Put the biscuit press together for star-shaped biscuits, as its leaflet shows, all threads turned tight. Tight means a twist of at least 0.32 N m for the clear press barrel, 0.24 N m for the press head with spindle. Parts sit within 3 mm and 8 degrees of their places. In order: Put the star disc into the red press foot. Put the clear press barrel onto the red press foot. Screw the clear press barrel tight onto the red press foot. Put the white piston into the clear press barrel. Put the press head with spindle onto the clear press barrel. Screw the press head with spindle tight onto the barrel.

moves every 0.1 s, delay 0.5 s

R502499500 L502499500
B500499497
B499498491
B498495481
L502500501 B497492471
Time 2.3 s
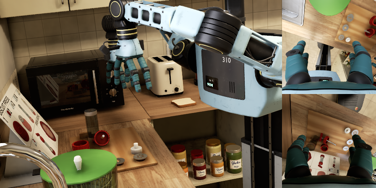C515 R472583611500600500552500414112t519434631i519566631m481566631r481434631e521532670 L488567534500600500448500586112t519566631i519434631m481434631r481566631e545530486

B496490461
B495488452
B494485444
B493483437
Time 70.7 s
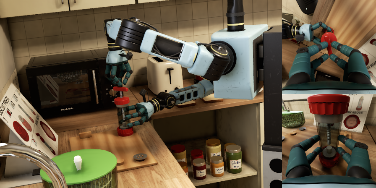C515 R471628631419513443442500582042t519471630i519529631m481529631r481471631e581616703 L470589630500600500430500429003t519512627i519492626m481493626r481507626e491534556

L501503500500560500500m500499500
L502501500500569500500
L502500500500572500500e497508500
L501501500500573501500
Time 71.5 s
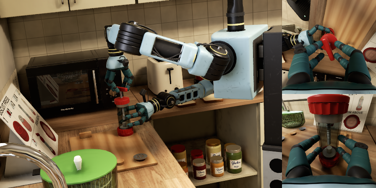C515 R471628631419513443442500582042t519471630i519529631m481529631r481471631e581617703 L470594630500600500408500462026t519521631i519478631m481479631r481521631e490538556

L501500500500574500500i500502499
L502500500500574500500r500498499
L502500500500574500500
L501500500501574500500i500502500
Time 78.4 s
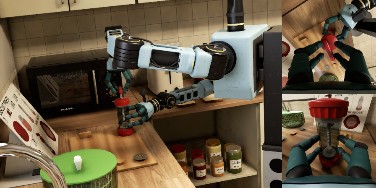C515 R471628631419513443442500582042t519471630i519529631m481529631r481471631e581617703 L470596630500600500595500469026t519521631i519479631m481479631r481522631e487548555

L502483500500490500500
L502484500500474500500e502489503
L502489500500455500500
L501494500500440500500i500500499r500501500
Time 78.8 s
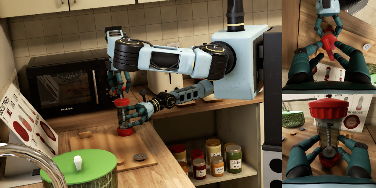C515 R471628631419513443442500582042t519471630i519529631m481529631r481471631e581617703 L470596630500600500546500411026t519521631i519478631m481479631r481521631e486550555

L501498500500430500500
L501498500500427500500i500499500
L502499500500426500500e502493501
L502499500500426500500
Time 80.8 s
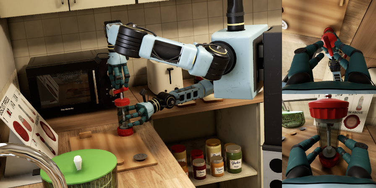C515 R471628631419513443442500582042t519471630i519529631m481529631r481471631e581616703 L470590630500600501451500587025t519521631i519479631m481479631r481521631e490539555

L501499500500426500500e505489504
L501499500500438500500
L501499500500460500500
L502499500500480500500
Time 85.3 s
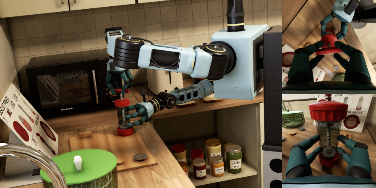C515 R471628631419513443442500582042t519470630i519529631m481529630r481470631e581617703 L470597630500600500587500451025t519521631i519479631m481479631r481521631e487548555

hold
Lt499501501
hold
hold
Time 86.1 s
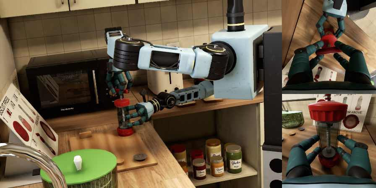C515 R471628631418513444443500582042t519470631i519528630m481528630r481470631e581618702 L470597630500600500572500431025t518521631i519479631m481479631r481521631e486549555

Rt500495500i500504500m500504500r500495500 L502462500t501500499m500501500
Rt500487500i500514500m500513500r500487500 L502465500t501499500
R501498500t500487500i500516500m500516500r500486500 L501473500
R503498501t500491500i500512500m500512500r500490499 L501480500
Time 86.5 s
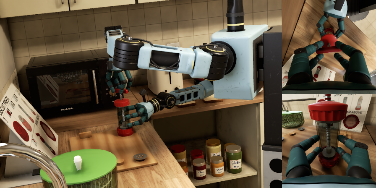C515 R471628631418513444443500582043t519469631i519529630m481529630r481470631e581618702 L470594630501600500575500434029t518523632i519478631m481476631r481523631e487548555

R511498507m500506500 L501488500
R520497514r500499500
R530490522 L502497500
R537483527e535496525
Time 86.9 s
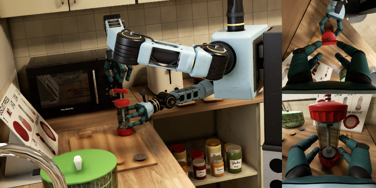C515 R471628631419513443443500582055t519463631i519534631m481534630r481464631e581617702 L470583630501600500578500438034t518526631i519475631m481474631r481525631e488544557

R537478526
R533477523
R525479517
R519484512
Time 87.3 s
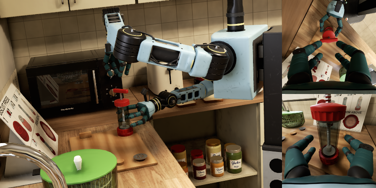C515 R473627633419513443443500582075t519454631i519546631m481546631r481454631e583617704 L470578630501600500578500437034t519525631i519475631m481475631r481525631e488542558

R512490507
hold
hold
hold
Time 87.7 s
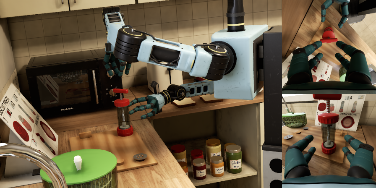C515 R485622641418513444443500582076t519454631i519546631m481546631r481454631e595616711 L470578630501600500578500437034t519525631i519475631m481475631r481525631e488542558

hold
hold
hold
L501500499
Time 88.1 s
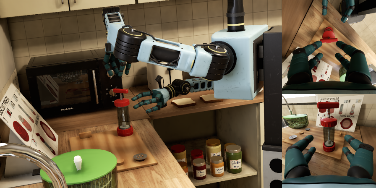C515 R489618644419513443443500582076t519454631i519546631m481546631r481454631e599614714 L470578630501600500578500437034t519525631i519475631m481475631r481525631e488542558

hold
hold
L501499499
hold
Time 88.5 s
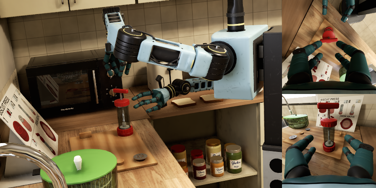C515 R489618644419513443443500582076t519454631i519546631m481546631r481454631e600614715 L470578630501600500578500437034t519525631i519475631m481475631r481525631e488542558

hold
hold
hold
hold
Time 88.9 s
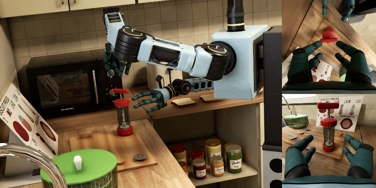C515 R489618644419513443443500582076t519454631i519546631m481546631r481454631e600614715 L470578630501600500578500437034t519525631i519475631m481475631r481525631e488542558

done
